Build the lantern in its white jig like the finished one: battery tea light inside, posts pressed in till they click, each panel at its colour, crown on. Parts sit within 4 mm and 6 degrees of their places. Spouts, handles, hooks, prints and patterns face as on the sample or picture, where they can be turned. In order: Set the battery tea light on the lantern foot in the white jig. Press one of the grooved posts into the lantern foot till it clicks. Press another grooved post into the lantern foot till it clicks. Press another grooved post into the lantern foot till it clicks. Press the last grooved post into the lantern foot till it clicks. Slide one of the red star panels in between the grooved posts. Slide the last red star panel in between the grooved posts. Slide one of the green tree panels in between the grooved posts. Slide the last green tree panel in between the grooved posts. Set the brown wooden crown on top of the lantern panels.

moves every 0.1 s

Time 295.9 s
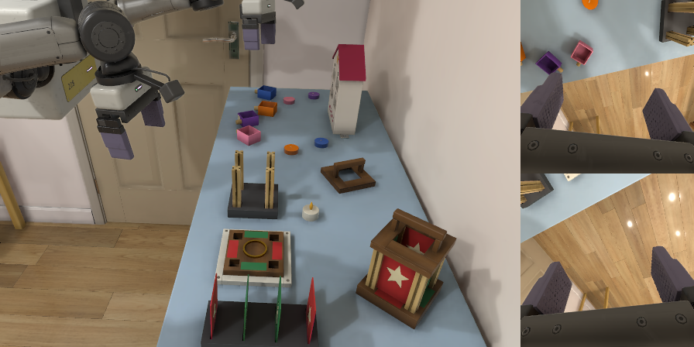C534 R452585402510599505471508405094e371549374 L502577517506599486461490409094e458557588

hold
L499500500 B501500500
L497500500 B503500500
L494500500 B506500500
L492500501 B508500500
L490500501 B511500500
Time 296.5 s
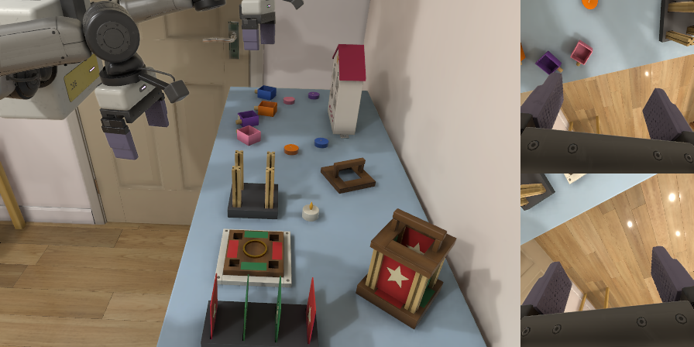C534 R455585402510599505471508405094e373549374 L502577517506599486461490409094e460557590

L488500500 B513500500
L487499500 B514500500
L486499501 B514500500
L486500501 B514500500
L487500501 B513500500
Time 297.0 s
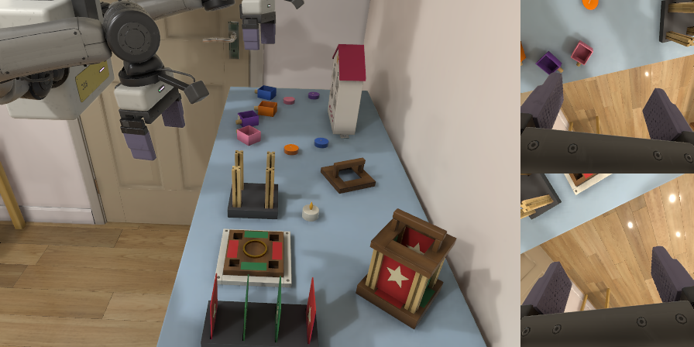C534 R462585402510599505471508405094e380549374 L502577517506599486461490409094e467557593

L488500500 B512500499
L490500500 B511500499
L492500500 B509500500
L494500501 B506500501
B503500500
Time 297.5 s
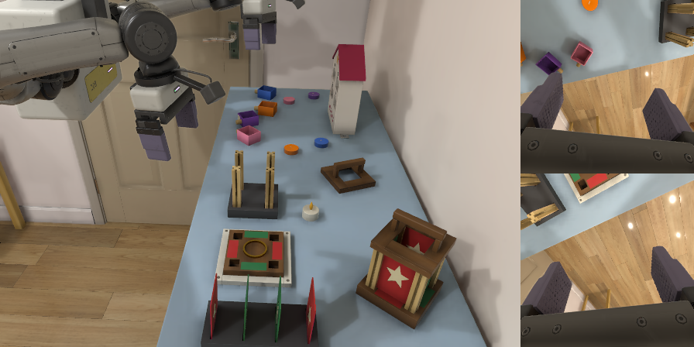C534 R468585401510599505471508405094e386549374 L503577516506599486461490409094e473558595

hold
hold
hold
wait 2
R500500499
R500501498
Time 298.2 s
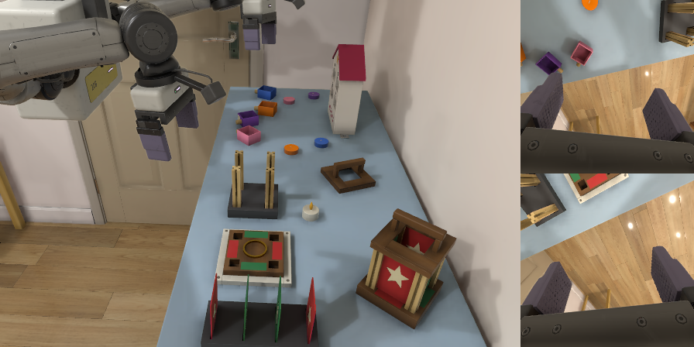C534 R467585401510599505471508405094e386549374 L503577516506599486461490409094e473558595

R500501496501500499500
R499502494502499498500e495505498
R499503492503499498500e493506498
R499504490503499498500e494509497
R499505489504498498500e493512496
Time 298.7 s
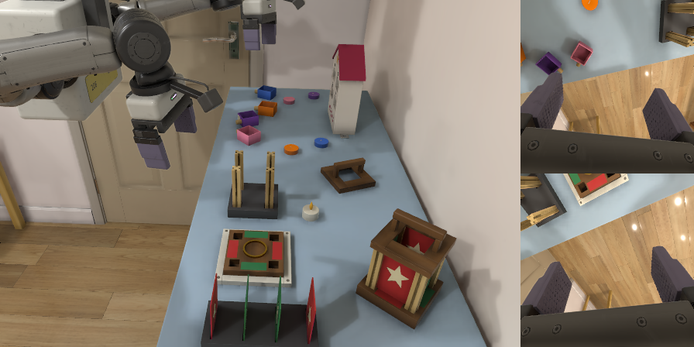C534 R467586397513599509472513405094e383552372 L503577516506599486461490409094e473558595

R500506489504498497500e493513496
R501508488504498496500e493516496
R502509488505497496500e494517496
R503511489505496495500e495519496
R504512490505495495500e497522496
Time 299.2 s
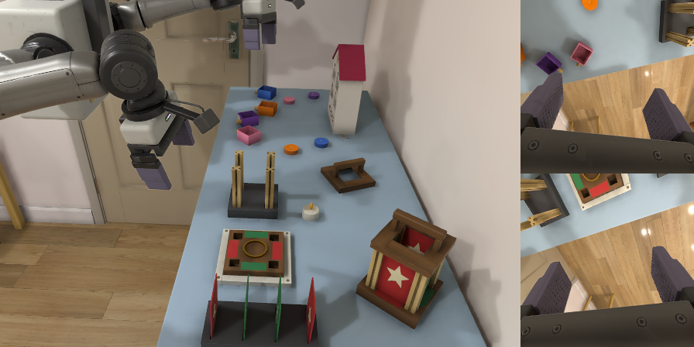C534 R468591391519596519479523405094e380561370 L503577516506599486461490409094e473558595

R506514492506494495500
R509515494506494494500e502523497
R511516496505493494500e504524497
R514516499505492494500e508523499
R517516502505490493500
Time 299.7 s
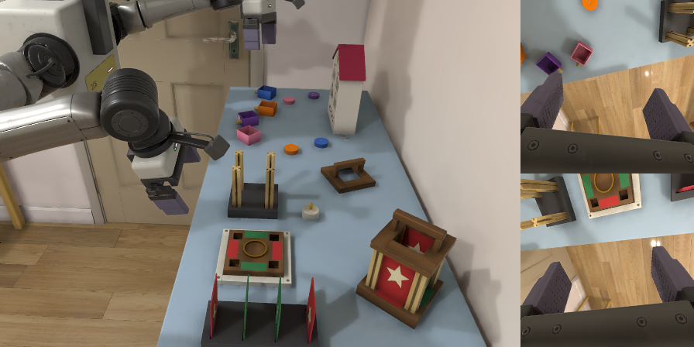C534 R473599388526591533495535406094e382574369 L503577516506599486461490409094e473558595

R519515506504489492500e514521500 Le499500500
R522514509503489492500e517518500
R525512512503488492500e523518502
R527510515502488492500e524516503
R527507517500487492500e525511504
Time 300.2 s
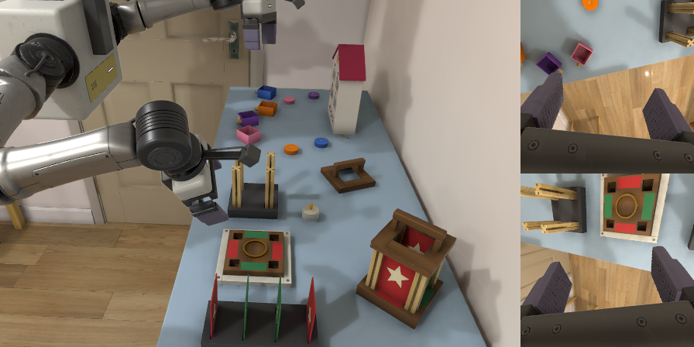C534 R486606394530584545521540411094e392585370 L503577516506599487461490409094e473557595

R527504519499487492500e527507505
R528502520499487492500e527504506
R527500521498487492500e527499506
R526497521497487492500e527497507
R525494520496488492500e525494507
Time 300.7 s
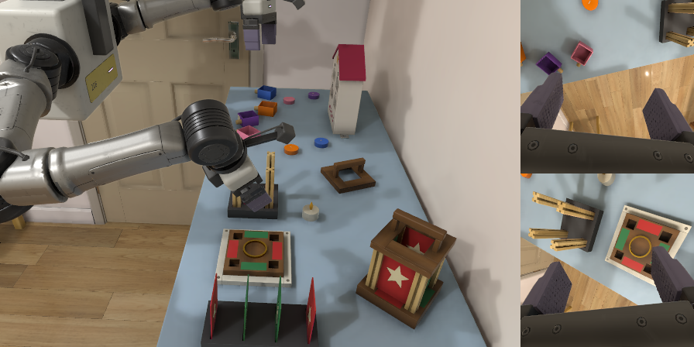C534 R501607405530581550548532418094e407586373 L503577516506599487461490409094e473558595

R524493519495488492500e523491507
R522492518494489493500e523491508
R521490517494490493500e522487508
R519489515494491494500e518486507
R516489513494491494500e517488507
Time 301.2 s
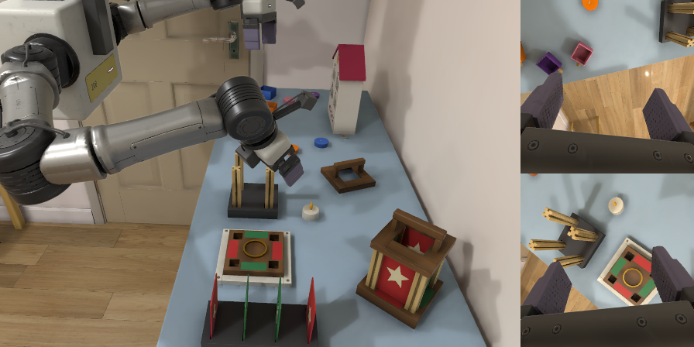C534 R513602415531582547568516428094e419580378 L503577516506599486461490409094e473558595

R514490511495492495500e514488507 Le500499500
R512490510495494495500e511486506
R510491508495495496500e508490505
R508492506496495497500e508491505
R507494504497496497500e507493504
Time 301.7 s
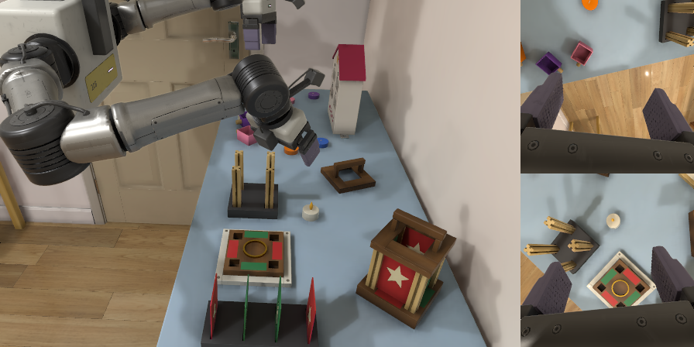C534 R519597420532584544577503436094e426574381 L503577516506599486461490409094e473557595

R505495503497498498500e505495503
R502497502498499499500e503494502
R501499501e499497500
hold
hold
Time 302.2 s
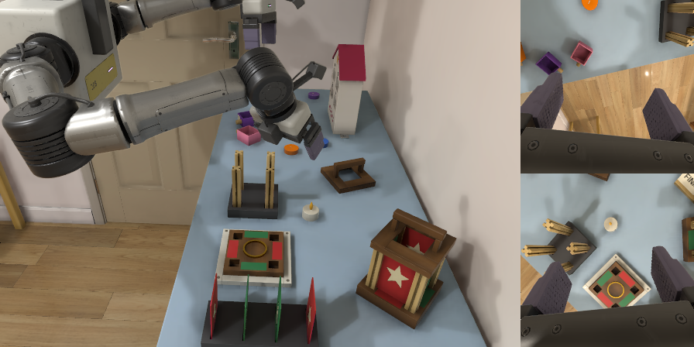C534 R520595421533584542578500438094e427572382 L503577516506599486461490409094e473557595

hold
R501500501500500500460
R505500506500500500460
R510500512500500500460
R519500522
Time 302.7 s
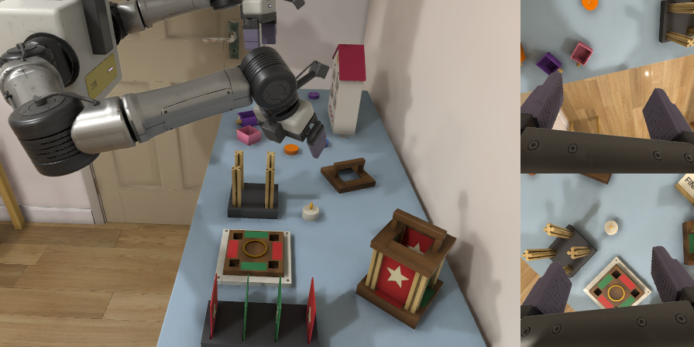C534 R522595424533584542578500438091e429572384 L503577516506599486461490409094e473557595

R525501530500500500462
R525510531
R521522525
R514537517499500500500
R509548512
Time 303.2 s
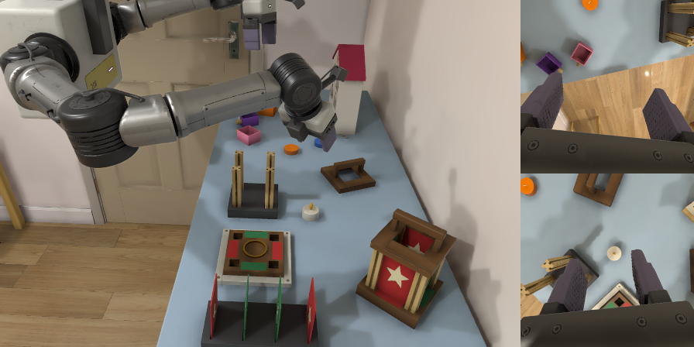C534 R534605438533585542579500438053e442575393 L503577516506599486461490409094e473557595

R506554507500501500500
R504554505
R502553503e502520503
R501548501499500500500e501515503
R500535500e502512503
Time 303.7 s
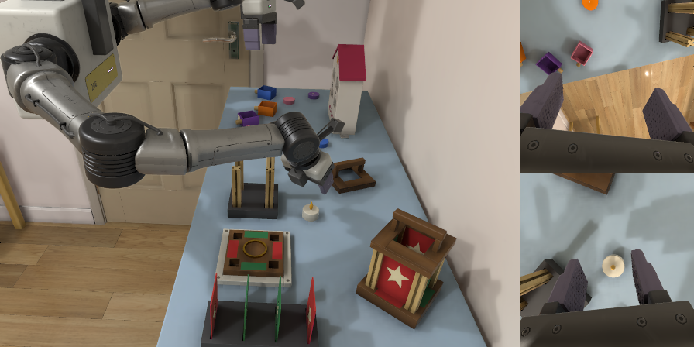C534 R536634440533585541578500438053e444586395 L503577516506599486461490409094e473557595

R500521500e501510502
R500510500
hold
hold
R500506499
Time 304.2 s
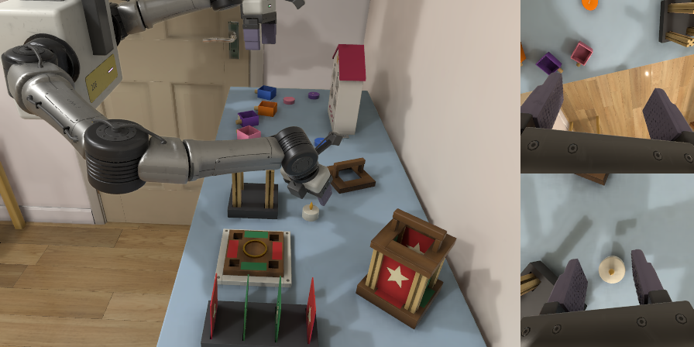C534 R536639440533585541578500438053e444589396 L503577516506599486461490409094e473557595

R501513499501501500500
R501519500
R500521500
R500518500
R500512500
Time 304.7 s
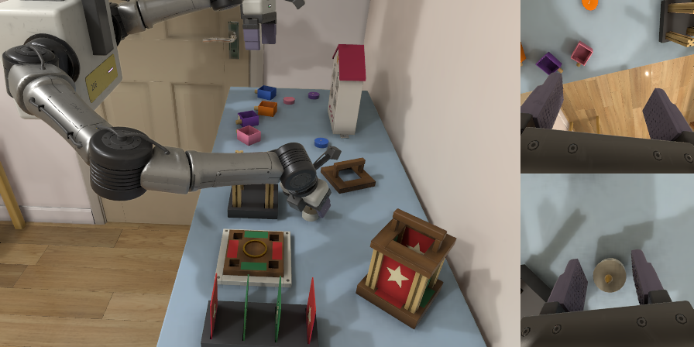C534 R536648440533585541578500437053e444593397 L503577516506599486461490409094e473557595

R500506500
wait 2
R500500500500500500497
hold
R500500500500500500496
hold
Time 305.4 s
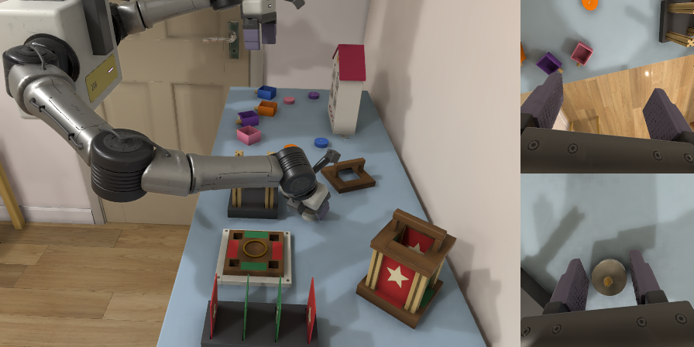C534 R536650440533585541578500437049e444594397 L503577516506599486461490409094e473557595

R500500500500500500497
hold
R500500500500500500497
hold
R500500500500500500497
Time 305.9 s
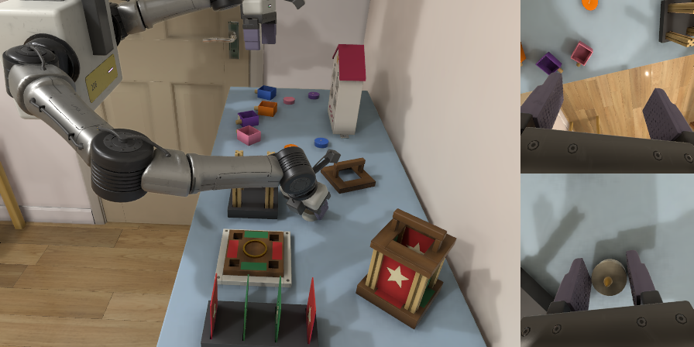C534 R536650440533585541578500437043e444594397 L503577516506599486461490409094e473557595

hold
R500500500500500500497
hold
R500500500500500500497
hold
hold
R500500500500500500496
R500500500500500500509
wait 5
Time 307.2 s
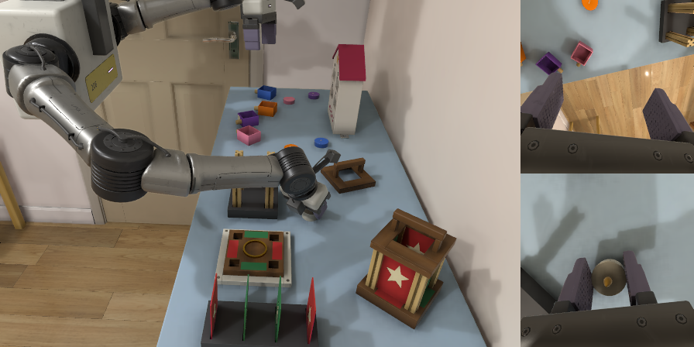C534 R536650440533585541578500437037e444594397 L503577516506599486461490409094e473557595

R500489500
R499480499
R496479494500504500500
R490484488500509501500
R483489480500513501500
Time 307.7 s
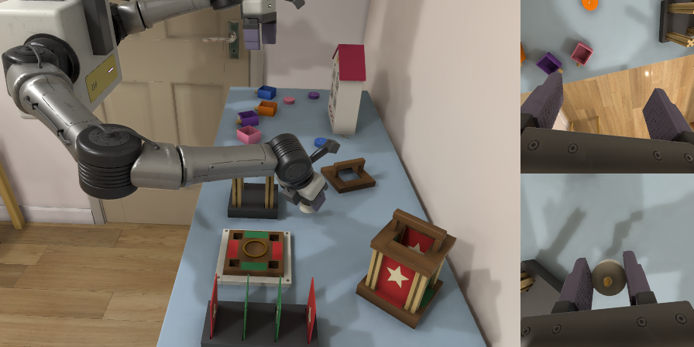C534 R533642437536585538571501430037e441590393 L503577516506599486461490409094e473557595

R477492473500516500500
R474495469500517500500
R472497468500517500500
R472499469500517500500
R473500469500517500500
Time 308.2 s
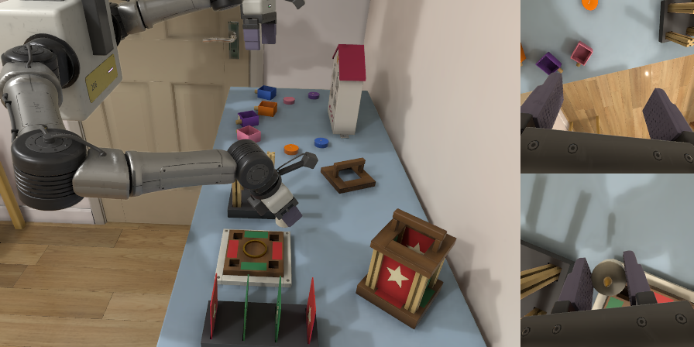C534 R519640419547585524545500411037e424586380 L503577516506599486461490409094e473557595

R473500468500517500500e467493484
R473501469500517500500e468492486
R476502473501517501500
R480503477501517501500
R487503484500514500500
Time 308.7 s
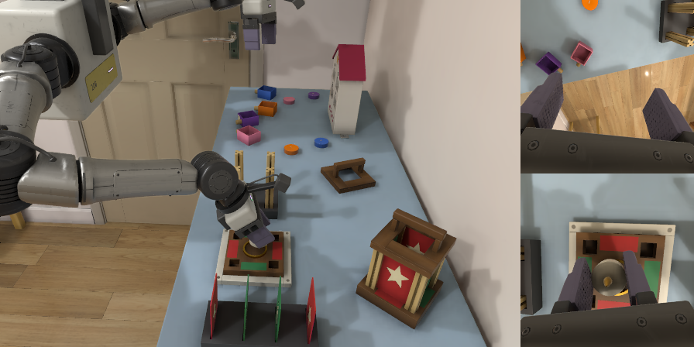C534 R506640404552585509515501401037e408583373 L503577516506599486461490409094e473557595

R493503491499511500500
R497502496
R499501499500502500500
R500500500
hold
hold
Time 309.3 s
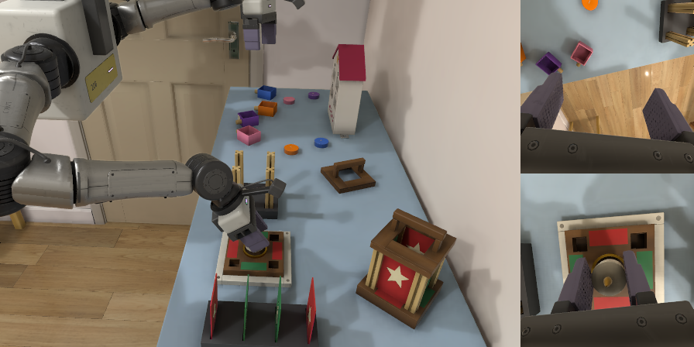C534 R505641403553585504507501400037e406583373 L503577516506599486461490409094e473557595

R501504500
R500508501500499500500
R500508501
R500505500
hold
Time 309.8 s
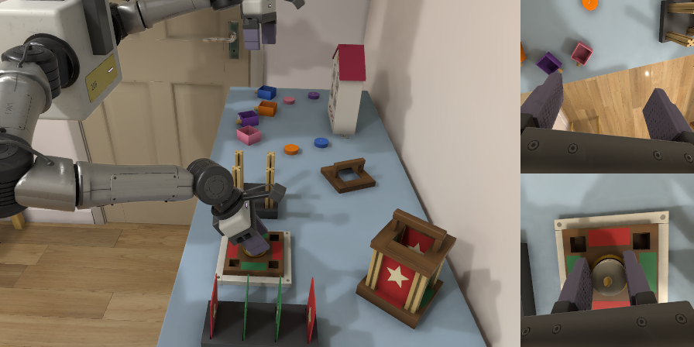C534 R505644403552585505508501400037e407584373 L503577516506599486461490409094e473557595

hold
hold
R500500500499500500516
hold
hold
hold
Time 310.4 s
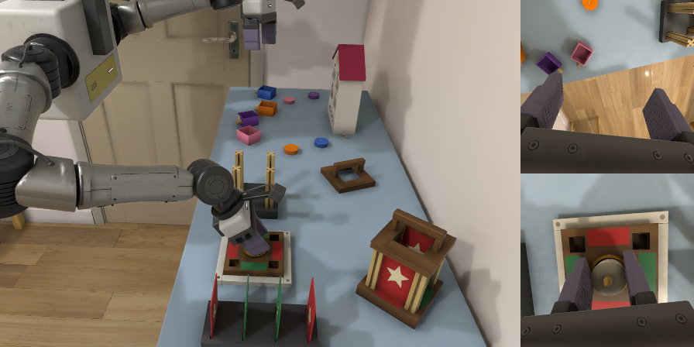C534 R505644403553585504508500400037e407584373 L503577516506599486461490409094e473557595

hold
hold
hold
hold
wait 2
R500492500
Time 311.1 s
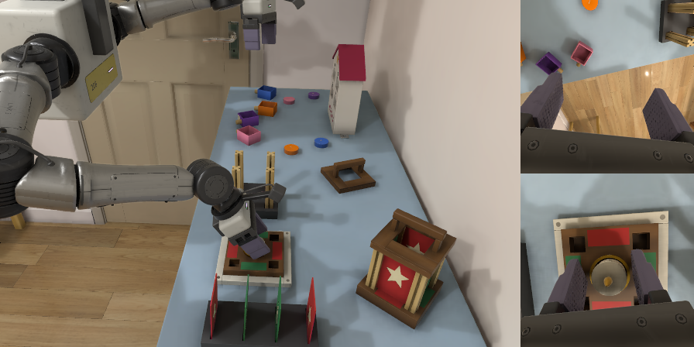C534 R505644403552585504508500400053e407584373 L503577516506599486461490409094e473557595

R500482501500500500481
R501470502500501500500
R502461505
R503457512500502501500
R504459520500503501500
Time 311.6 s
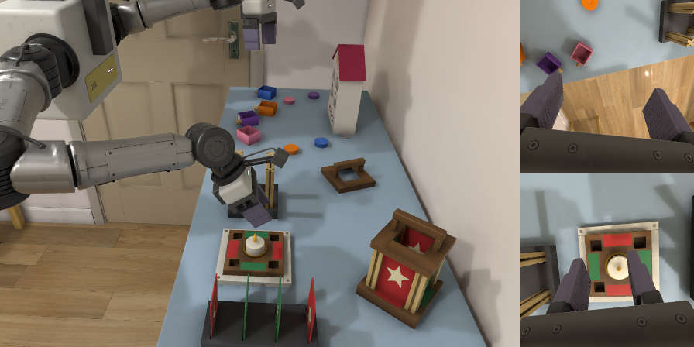C534 R506625407552585502505500400040e406581373 L503577516506599486461490409094e473557595

R507467531500503501500
R509476539500502501500e526490509 Le500500500
R510486544500502501500
R510494546500503500500
R509500544500503500500
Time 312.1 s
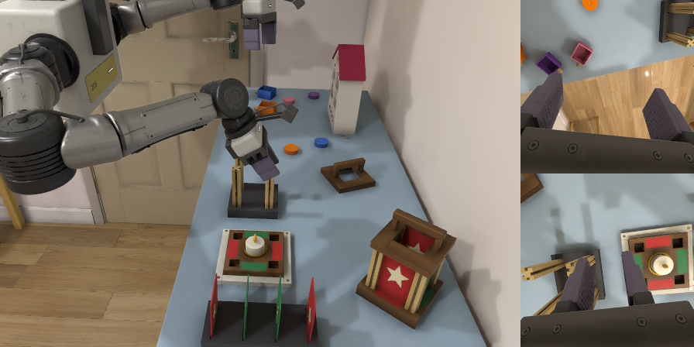C534 R510616430551586500500500400034e420577378 L503577516506599486461490409094e473557595

R508502539500503501500
R506503527
R504504515501501500500
R501503506
hold
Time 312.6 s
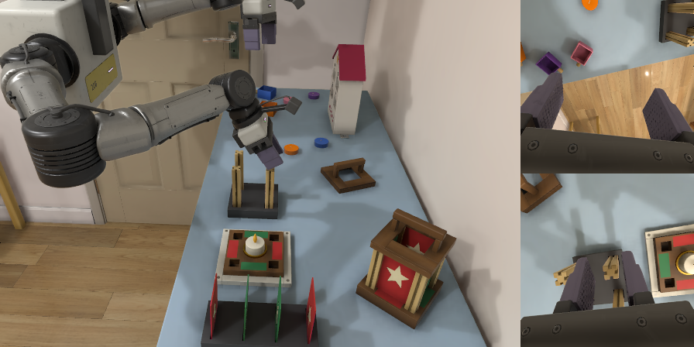C534 R512617440551586499497500400034e430578384 L503577516506599486461490409094e473557595

hold
hold
R500506500
R500512500499501500500
R500518500e502503501
R500520500
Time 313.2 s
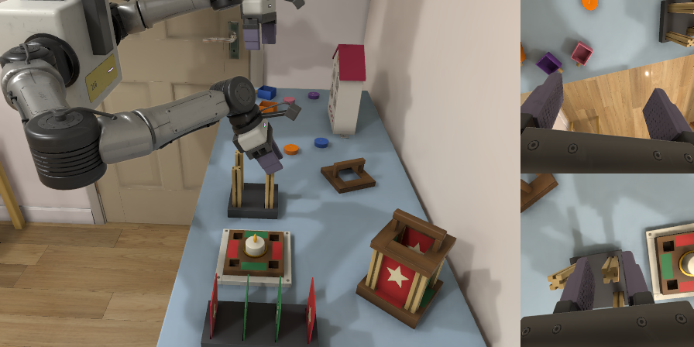C534 R512622440551586498496500400034e430579384 L503577516506599486461490409094e473557595

R500516499
R500511500
R500506500
hold
R500500500
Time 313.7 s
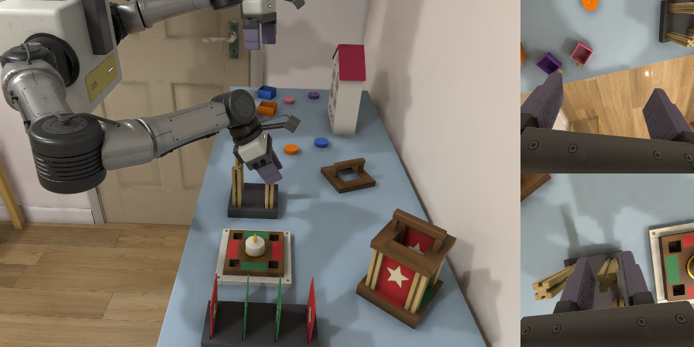C534 R512627440551586498496500400034e430581384 L503577516506599486461490409094e473557595

R500499500500500500466
hold
R500500500
hold
hold
hold
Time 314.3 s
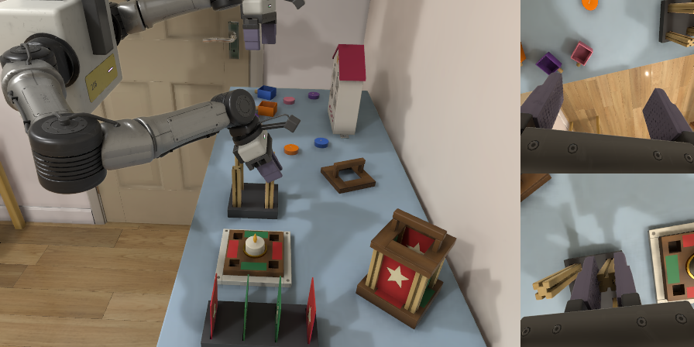C534 R512627440551586498496500400019e430581384 L503577516506599486461490409094e473557595

hold
hold
R500494500
R500488500
R500478500
R500472498
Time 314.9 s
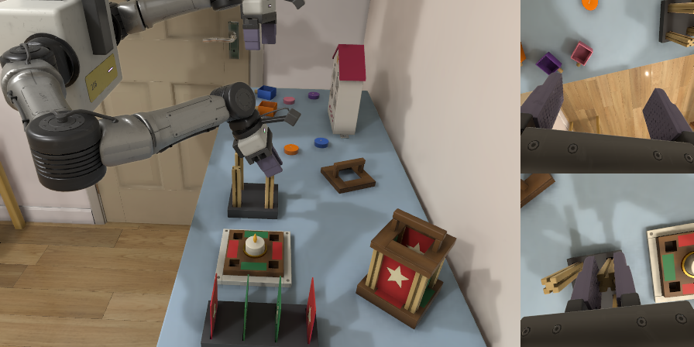C534 R512622440551586498496500400018e430579384 L503577516506599486461490409094e473557595

R501473489
R501479478
R501486464
R501491454e477495488
R501495450
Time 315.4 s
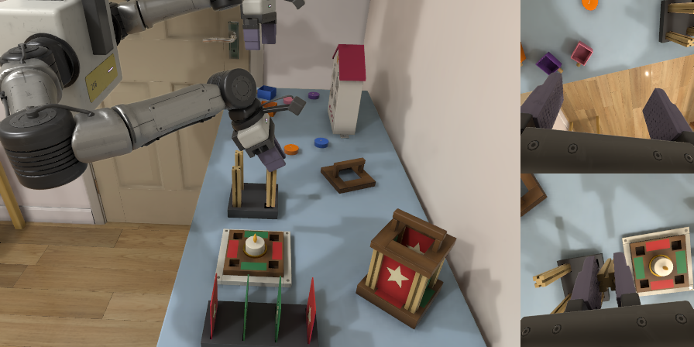C534 R513612425550586498496500400018e423575379 L503577516506599486461490409094e473557595

R502497449
R502501449
R501505450
R501513456
R501519465
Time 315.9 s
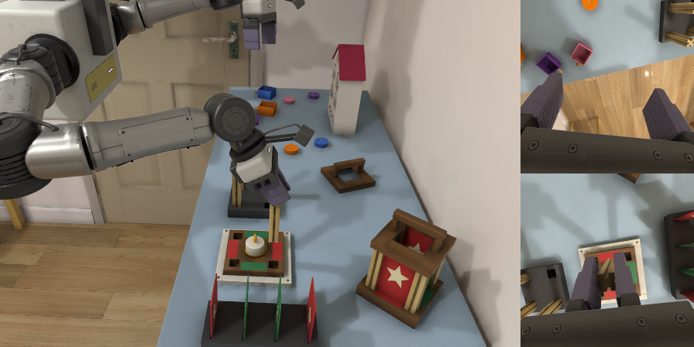C534 R514614398550586498497500400018e413577375 L503577516506599486461490409094e473558595

R501519479
R500514492
R500508499
hold
hold
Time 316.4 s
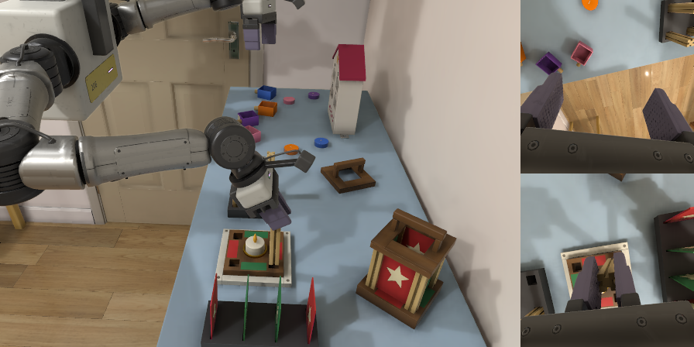C534 R514620393551586498496500400018e411579374 L503577516506599486461490409094e473558595

hold
R500502500
R500504500
R500507500
R500509500
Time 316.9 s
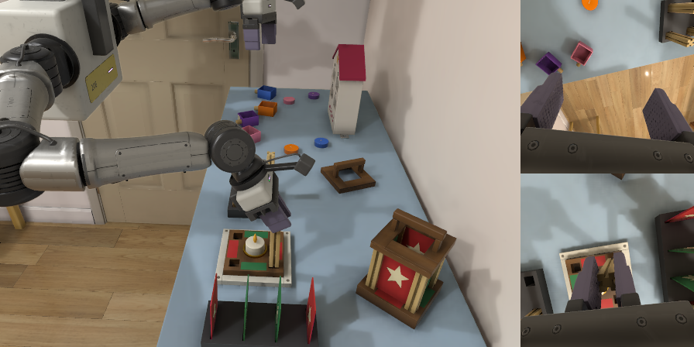C534 R514622393551586498496500400018e412580374 L503577516506599486461490409094e473558595

R499511500
R499512500
R499511500
R499510501
R499512501e501499500
